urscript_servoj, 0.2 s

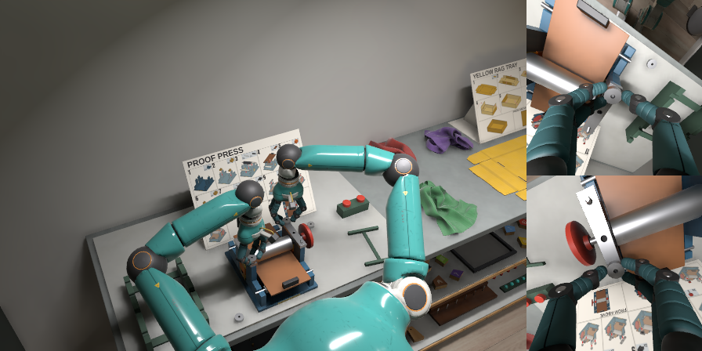R joints -24 147 69 95 -55 88 163, 473 -189 163, 0 0 -100, 39 92 0, 19, tips 0 -18 145, 12 18 146, -12 19 146. L joints 128 40 -61 102 -71 104 -154, 401 -17 161, 0 0 -100, -37 93 0, 19, tips 0 18 145, 12 -18 146, -12 -18 146. Torso joints 376. Base. Camera -372 443 1177, 65 -42 -63, -54 -84 0
servoj([-0.4174, 2.5666, 1.2122, 1.6496, -0.9537, 1.5292, 2.8497]) # right
rq_move(216) # right
set_thumb([0.000, -0.018, 0.145]) # right
set_index([0.012, 0.018, 0.146]) # right
set_middle([-0.012, 0.019, 0.146]) # right
servoj([2.2372, 0.7024, -1.0649, 1.7829, -1.2391, 1.8151, -2.6851]) # left
rq_move(217) # left
set_thumb([0.000, 0.018, 0.145]) # left
set_index([0.012, -0.018, 0.146]) # left
set_middle([-0.012, -0.018, 0.146]) # left
set_torso([0.376])
set_base([0.000, 0.000, 0.0000])

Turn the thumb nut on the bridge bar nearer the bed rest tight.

servoj([-0.4377, 2.5585, 1.2486, 1.6504, -0.9704, 1.5464, 2.6167]) # right
rq_move(199) # right
set_thumb([0.000, -0.024, 0.145]) # right
set_index([0.012, 0.023, 0.146]) # right
set_middle([-0.012, 0.024, 0.146]) # right
servoj([2.2906, 0.7248, -1.1305, 1.7852, -1.2013, 1.7623, -2.4442]) # left
rq_move(201) # left
set_thumb([0.000, 0.023, 0.145]) # left
set_index([0.012, -0.023, 0.146]) # left
set_middle([-0.012, -0.023, 0.146]) # left
set_base([0.000, 0.000, 0.0006])
